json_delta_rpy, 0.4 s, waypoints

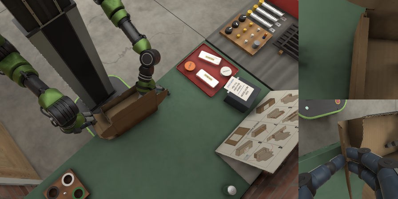R 318 -158 116, 1 44 -90, 15 88 44, 0, tips 0 -11 144, 12 3 145, -12 3 146. L 410 120 12, 47 -4 -88, -13 -99 -3, 126, tips 0 85 140, 12 -84 141, -12 -84 141. Base. Camera 702 -137 989, -30 24 -92, 69 72 -4

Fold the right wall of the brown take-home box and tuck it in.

{"right": {"position": {"x": 6.4, "y": 28.4, "z": -15.0}, "rotation": {"roll": -20.4, "pitch": -10.2, "yaw": 0.7}, "thumb": {"thumb_x": 0.0, "thumb_y": 10.8, "thumb_z": -4.6}, "index": {"index_x": 0.0, "index_y": -6.1, "index_z": -2.6}, "middle": {"middle_x": 0.0, "middle_y": -10.8, "middle_z": -5.4}}, "left": {"position": {"x": 0.1, "y": 0.1, "z": -6.3}, "rotation": {"roll": 0.2, "pitch": 0.2, "yaw": -0.1}, "thumb": {"thumb_x": 0.0, "thumb_y": -7.3, "thumb_z": 3.8}, "index": {"index_x": 0.0, "index_y": -0.4, "index_z": -0.2}, "middle": {"middle_x": 0.0, "middle_y": 11.0, "middle_z": 4.0}}, "base": {"forward": -0.4, "left": -0.3, "turn_left": 0.0}}
